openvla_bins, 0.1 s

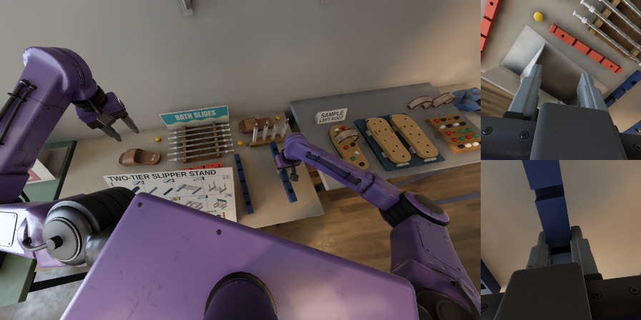R 192 45 737, -1 45 89, 98 -19 10, 26. L -366 -88 513, 0 46 89, 84 -49 25, 46. Base. Head 17 63. Camera 749, 0 -45 -89

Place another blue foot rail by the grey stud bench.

144 127 133 128 128 128 32 128 128 128 128 128 128 125 128 128 128 128 128
